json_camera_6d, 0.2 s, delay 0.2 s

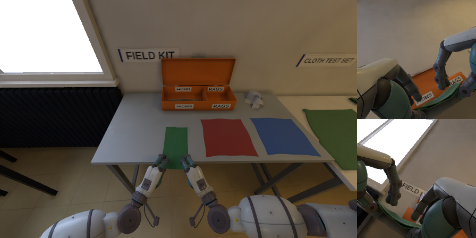R 30 228 649, -37 -22 90, -21 -92 -32, 19, tips 22 39 152, 30 76 154, 6 79 154. L -65 224 648, 37 -24 89, -19 93 33, 20, tips 22 -38 153, 30 -77 154, 6 -78 154. Base. Head 0 45. Camera 1449, 0 -71 -71
{"right": {"position": [0.030, 0.228, 0.649], "rotation": [-0.904, 0.310, -0.293, -0.214, -0.924, -0.317], "gripper": 0.019, "thumb": [0.022, 0.039, 0.152], "index": [0.030, 0.076, 0.154], "middle": [0.006, 0.079, 0.154]}, "left": {"position": [-0.065, 0.224, 0.648], "rotation": [0.908, 0.291, -0.301, -0.187, 0.925, 0.330], "gripper": 0.020, "thumb": [0.022, -0.038, 0.153], "index": [0.030, -0.077, 0.154], "middle": [0.006, -0.078, 0.154]}, "base": [0.000, 0.000, 0.000], "head": [0.001, 0.786]}

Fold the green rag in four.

{"right": {"position": [0.030, 0.227, 0.649], "rotation": [-0.905, 0.309, -0.294, -0.214, -0.925, -0.313], "gripper": 0.004, "thumb": [0.023, 0.051, 0.150], "index": [0.030, 0.068, 0.152], "middle": [0.006, 0.075, 0.153]}, "left": {"position": [-0.065, 0.224, 0.648], "rotation": [0.908, 0.291, -0.301, -0.188, 0.926, 0.327], "gripper": 0.017, "thumb": [0.021, -0.038, 0.153], "index": [0.030, -0.077, 0.154], "middle": [0.006, -0.077, 0.154]}, "base": [0.000, 0.000, 0.000], "head": [0.001, 0.786]}
